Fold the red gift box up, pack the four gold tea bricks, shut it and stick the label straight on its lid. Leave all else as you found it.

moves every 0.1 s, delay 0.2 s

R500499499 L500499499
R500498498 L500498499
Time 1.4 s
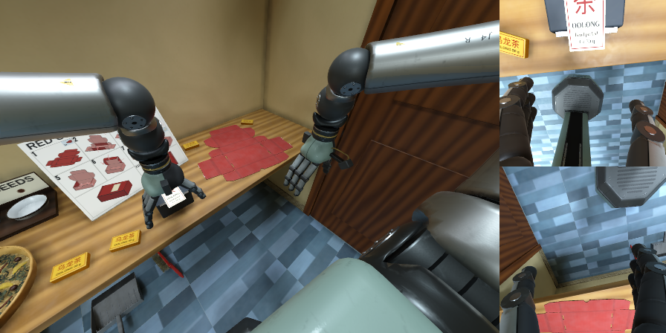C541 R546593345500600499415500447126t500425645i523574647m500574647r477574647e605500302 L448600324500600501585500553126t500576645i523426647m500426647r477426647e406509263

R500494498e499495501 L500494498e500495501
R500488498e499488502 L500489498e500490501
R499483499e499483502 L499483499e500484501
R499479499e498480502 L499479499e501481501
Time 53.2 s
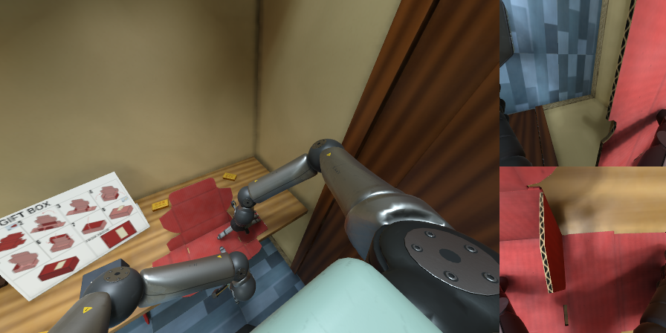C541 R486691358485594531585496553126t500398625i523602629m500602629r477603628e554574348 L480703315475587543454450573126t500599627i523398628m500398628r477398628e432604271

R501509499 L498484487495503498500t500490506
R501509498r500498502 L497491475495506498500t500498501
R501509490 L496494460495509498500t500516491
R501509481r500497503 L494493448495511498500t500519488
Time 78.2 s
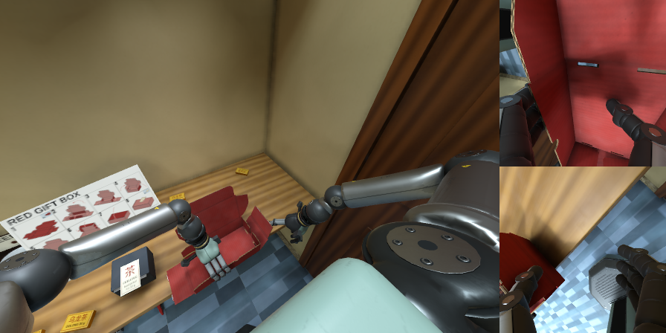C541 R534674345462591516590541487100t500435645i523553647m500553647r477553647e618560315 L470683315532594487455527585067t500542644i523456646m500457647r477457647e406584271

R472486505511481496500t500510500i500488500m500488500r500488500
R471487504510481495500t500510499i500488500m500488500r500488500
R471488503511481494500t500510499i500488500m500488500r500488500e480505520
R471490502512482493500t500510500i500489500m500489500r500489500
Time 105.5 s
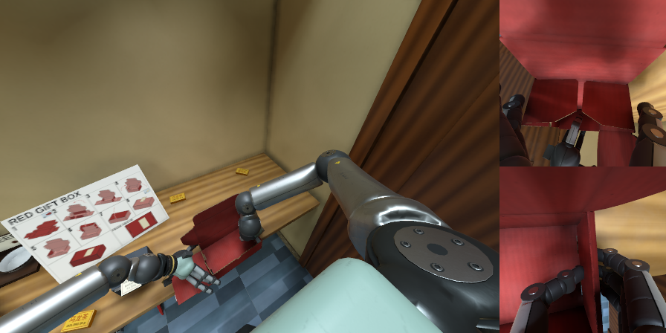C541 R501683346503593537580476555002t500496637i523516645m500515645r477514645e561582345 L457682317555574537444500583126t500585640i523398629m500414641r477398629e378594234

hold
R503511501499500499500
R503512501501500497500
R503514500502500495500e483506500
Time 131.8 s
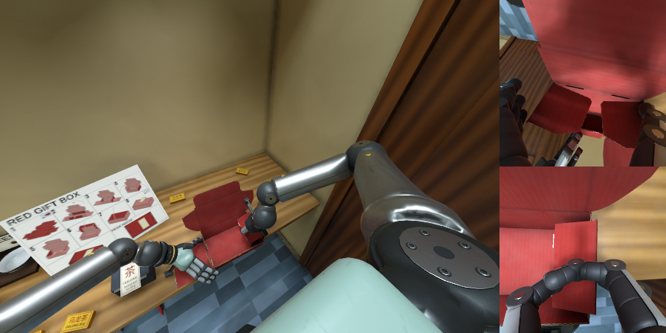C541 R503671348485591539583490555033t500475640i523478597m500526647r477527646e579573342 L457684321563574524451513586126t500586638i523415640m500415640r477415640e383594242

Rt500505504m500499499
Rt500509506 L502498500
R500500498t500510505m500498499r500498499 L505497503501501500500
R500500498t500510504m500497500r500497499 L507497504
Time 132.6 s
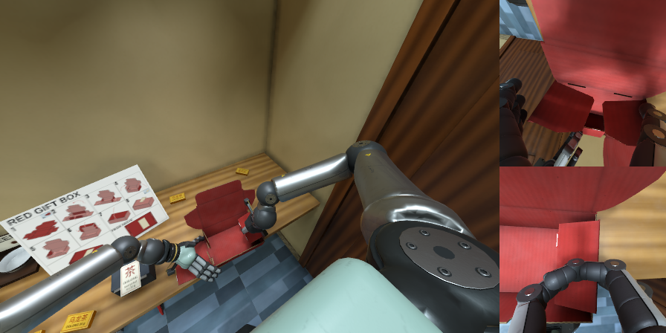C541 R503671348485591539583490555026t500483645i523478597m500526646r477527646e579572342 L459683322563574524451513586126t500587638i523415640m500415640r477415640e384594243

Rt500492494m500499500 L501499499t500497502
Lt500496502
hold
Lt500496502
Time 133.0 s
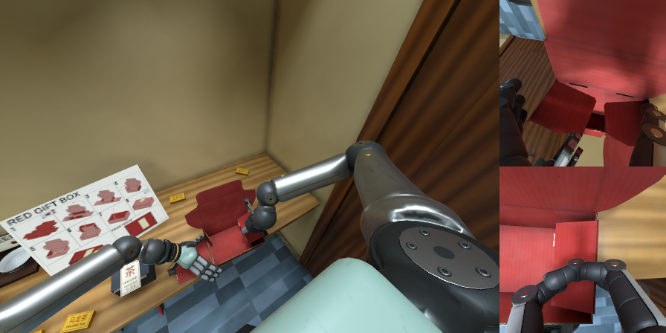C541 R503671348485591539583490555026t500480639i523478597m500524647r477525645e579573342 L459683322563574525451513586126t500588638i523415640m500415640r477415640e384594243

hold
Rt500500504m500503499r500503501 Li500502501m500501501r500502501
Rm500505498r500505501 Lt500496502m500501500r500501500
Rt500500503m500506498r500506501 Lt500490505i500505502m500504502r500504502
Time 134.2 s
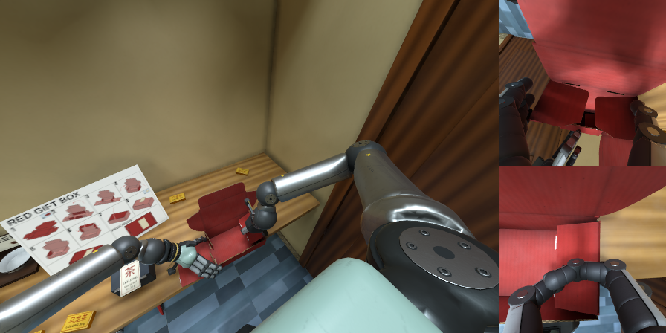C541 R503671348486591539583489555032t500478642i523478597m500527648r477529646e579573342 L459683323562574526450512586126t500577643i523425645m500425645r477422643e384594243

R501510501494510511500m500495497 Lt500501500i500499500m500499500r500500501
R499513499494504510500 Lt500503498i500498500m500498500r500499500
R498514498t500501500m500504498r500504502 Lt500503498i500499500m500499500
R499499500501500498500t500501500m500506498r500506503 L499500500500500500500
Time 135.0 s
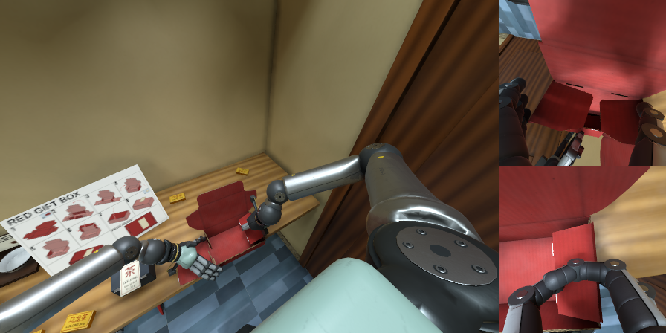C541 R504672349479591535590503544034t500479641i523478597m500530645r477531647e587572338 L459683322562574525450513586126t500584640i523419642m500419642r477419642e384594243

Rt500499501m500497501
Rr500496498
Rr500494498
R500507498500500501500t500500499m500498500r500493497 L501499499500501500500
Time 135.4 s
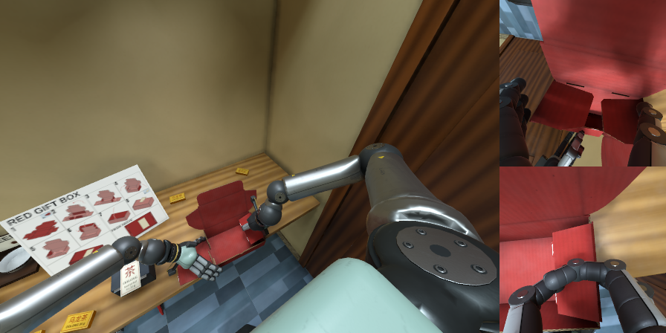C541 R504672350479591536590503544032t500478642i523478597m500528646r477528646e586572339 L459683322562574525450513586126t500584640i523419642m500419642r477419642e384594243

R500515497499501502500m500496501r500492498 L502499499500502499500
R501518498 L503499499t500498501
R501519497499500499500t500501500r500492499 Lt500498501
Rt500500502m500495499r500490500 L502500500500501500500
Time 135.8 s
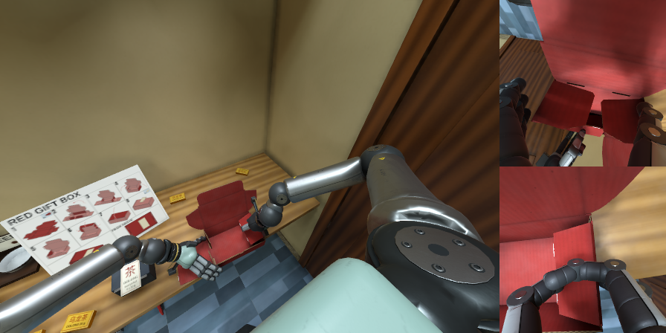C541 R503674350477590536590506543031t500479639i523478597m500527647r477528645e588573339 L459683323563574524452513587126t500585640i523419642m500419642r477419642e384594245

R502518497 Lt500496502
Lt500495502
hold
R503517497 L501499500i500499499m500499499r500499499
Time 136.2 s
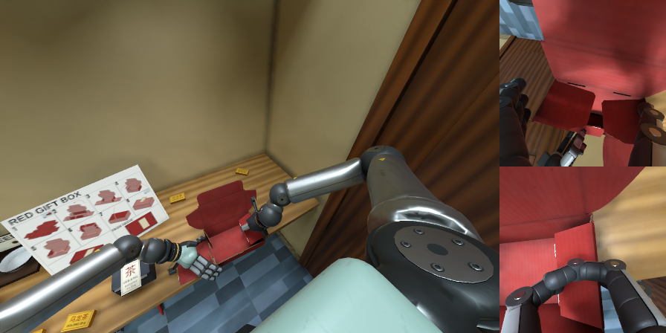C541 R502674351476590535590507543031t500480638i523478597m500528648r477529646e588574339 L459683323563574524452513587126t500585639i523419642m500419642r477419642e384594245

R503515497 L497496498t500499500i500495497m500495497r500495497
R503511497 L491493495t500504496i500492494m500492494r500492494
L488493497503501501500t500510493i500489493m500489493r500489493
R502511497 L489496503506502503500t500514490i500488492m500488492r500488492
L492499508507503504500t500514489i500487492m500487492r500487492
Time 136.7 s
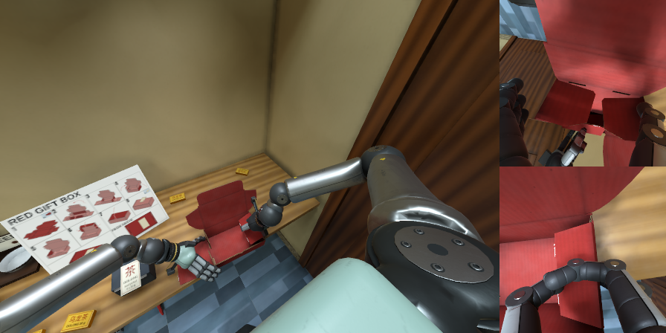C541 R503674350476591535590507543031t500479639i523478597m500528647r477528646e588573338 L457681322563574524452512587126t500586638i523414639m500413639r477414639e382593243

L496501512507504504500t500511491i500490493m500490493r500489493
L503502511505503503500
R502511497500500497500 L509501508i500497498
L511501506501500500500
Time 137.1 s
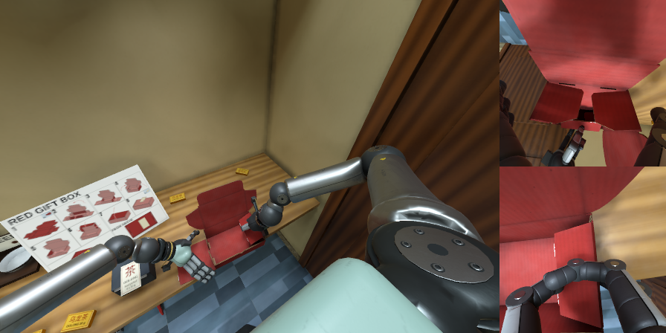C541 R503674350476591535590507543031t500479639i523478597m500528647r477529647e588573338 L454681325561574528455502590126t500599628i523401631m500400631r477400631e382592243

L511501505t500501499
L508501503
hold
hold
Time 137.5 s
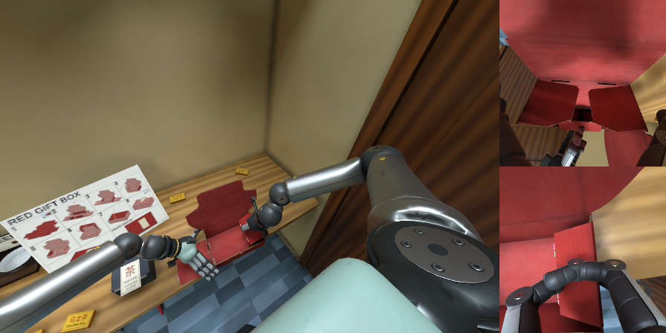C541 R503674350477591535590506543031t500479639i523478597m500528647r477528647e588573338 L458682328560574529456500590126t500602626i523397628m500399629r477397628e385593246

hold
L501499501
L503499502
hold
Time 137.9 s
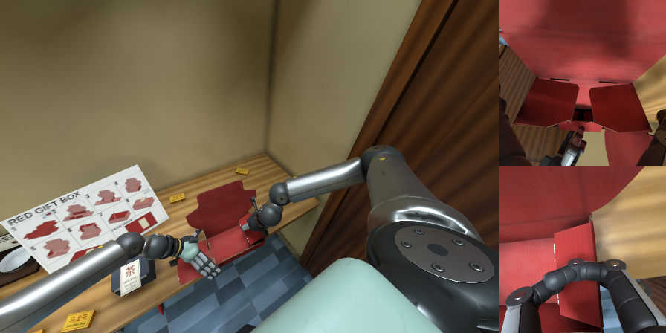C541 R503674350477591535590506543031t500479639i523478597m500528647r477528647e588573338 L459682328560574529456500590126t500602625i523397629m500399629r477397628e385594247

L501500501
hold
Lt500500499
Lt500492508m500505505
Lm500512509
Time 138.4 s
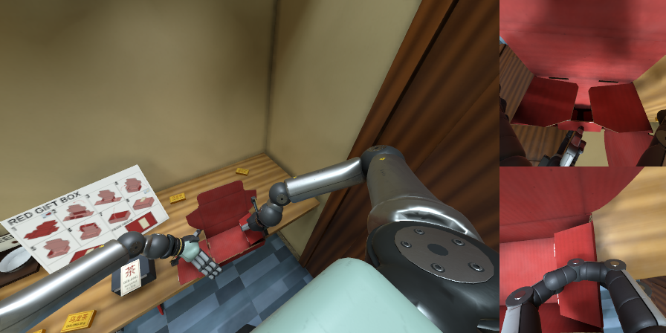C541 R503674350477591535590506543031t500479639i523478597m500528647r477528647e588573338 L460682329560574530456500590126t500602625i523397629m500399629r477397628e386594247

Lt500492508m500517512
Lt500490508m500517511
Lt500484511m500518509
Lt500471516m500518509
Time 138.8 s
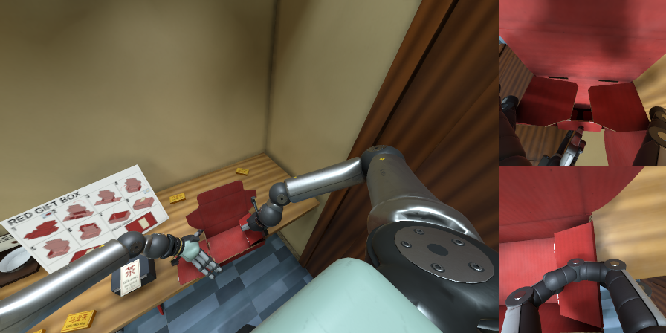C541 R503674350477591535590506543031t500479639i523478597m500528647r477528647e588573338 L460682329560574530456500590126t500596632i523397629m500410638r477397628e386594247

L501500500t500472515m500519509
Lt500471514
Lt500471512
Lt500471512
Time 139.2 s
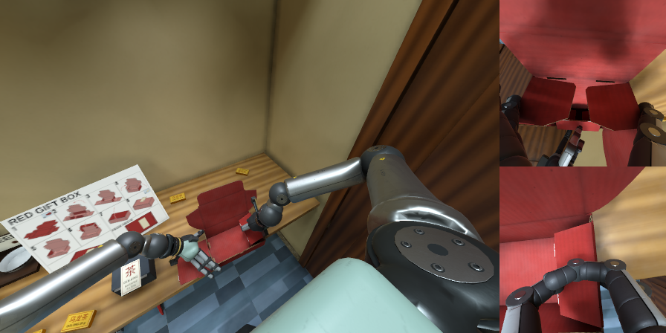C541 R503674350477591535590506543031t500479639i523478597m500528647r477529647e588573339 L459681330559574531455499589126t500583641i523397629m500411639r477397628e385593247

Lt500473511
hold
hold
hold
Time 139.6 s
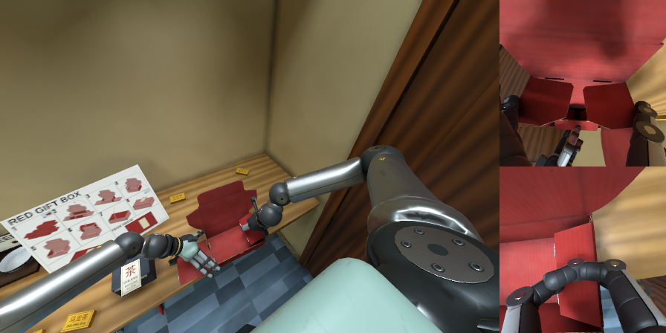C541 R503674350477591535590506543031t500479639i523478597m500528647r477529647e588573338 L458681330559574532454498589126t500582642i523397629m500410638r477397628e385593246

R502507497
R502503497
R498497499t500499502m500498499r500498499
R497494498m500497499r500497498 Lt500487504m499517507
R497494498t500499501m500496498r500496497 Lt500489503m499518507
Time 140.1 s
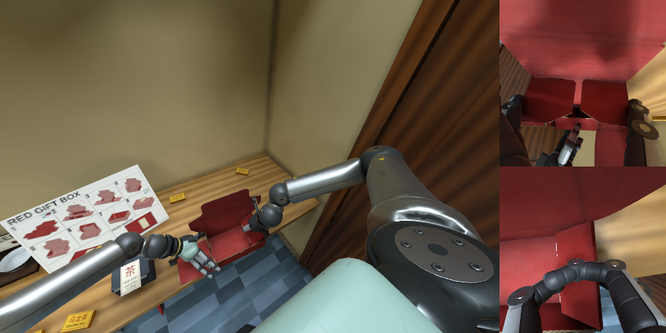C541 R504674349479591535590504543031t500478641i523478597m500527647r477527647e588573338 L459681329559574531455499589126t500572647i523397629m500415641r477397628e385593246

Rm500492497r500493497 Lt500490503
Rm500490497r500490497 Lt500490503m499518507
Rt500501499m500488496r500488497 Lt500489503m499516507
Lt500489503m499516507
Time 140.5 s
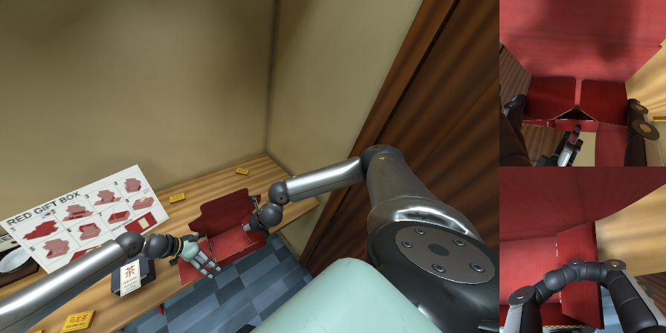C541 R505673349479591535590504543033t500477642i523478597m500528646r477529645e588573338 L459681329560574530455499590126t500572647i523397629m500417642r477397628e385593246

hold
hold
R498502498500499502500
R500506498499499503500
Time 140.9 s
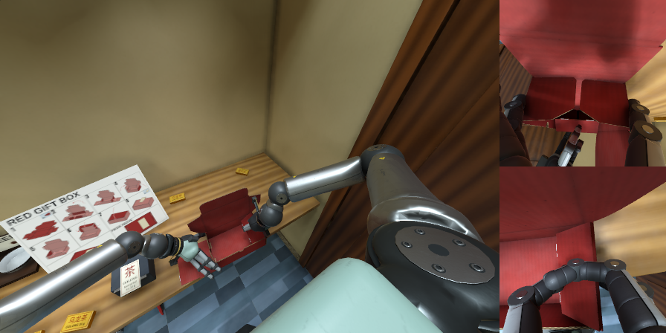C541 R505673349479591535590504543031t500477642i523478597m500526645r477527645e587573338 L459681329560574530456500590126t500571647i523397629m500417642r477397628e385593246

R501507497
R501507496500500501500
R500509496501500500500
R499510496500500499500
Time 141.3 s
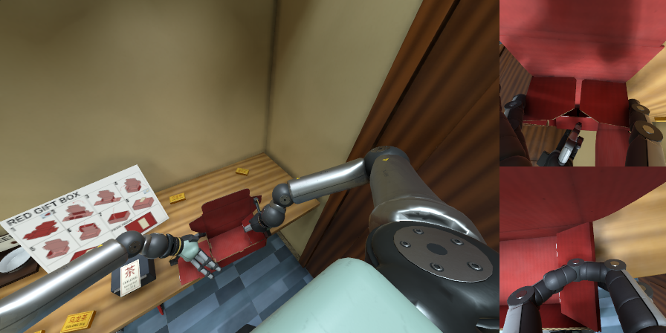C541 R506675350477591534590506544030t500477641i523478597m500524645r477525644e590573337 L459681329560574530456500590126t500571647i523397629m500417642r477397628e385593246

R498506496500500499500
R498503497
hold
hold
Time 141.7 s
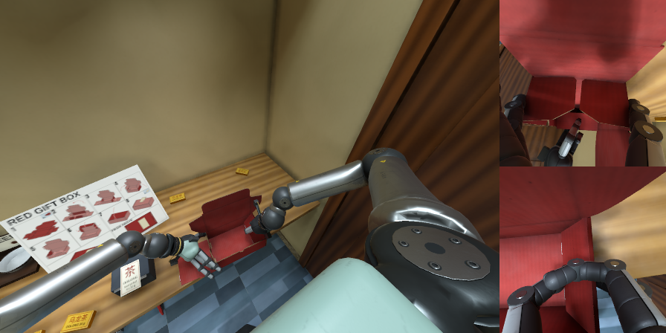C541 R506678349479591535590504544027t500478641i523478597m500522644r477523643e589575337 L459681329560574530456500590126t500571647i523397629m500417642r477397628e385593246

hold
Rt500502504m500505503r500506503
Rt500511504m500504503
Rm500504503r500507503
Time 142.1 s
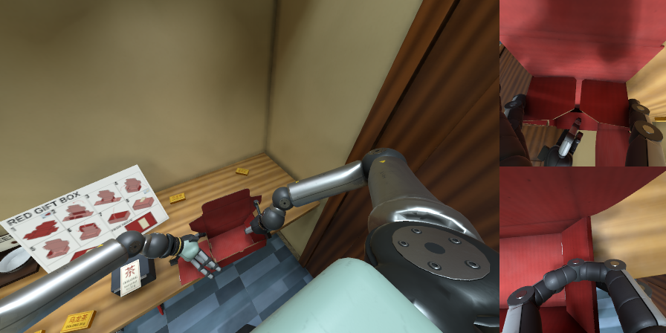C541 R507678349479591535590504544026t500478641i523478597m500522644r477523643e589575337 L459681329560574530456500590126t500571647i523397629m500417642r477397628e385593246

Rm500503503r500506503
Rr500502501
Rm500499501r500498499
Rm500494499r500495498
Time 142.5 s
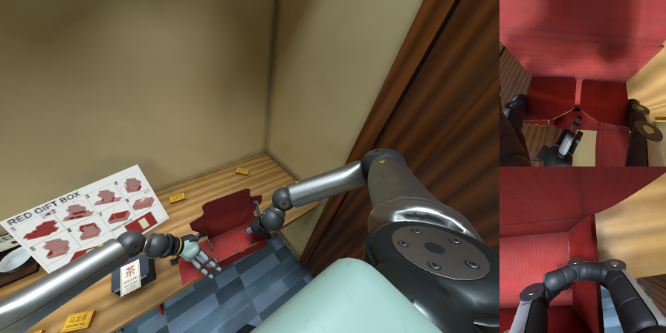C541 R506679349478591535590504544026t500486645i523478597m500529648r477531648e589575337 L460681329560574530456500590126t500571647i523397629m500417643r477397628e386593247

hold
hold
hold
Rt500512495m500497497r500495499
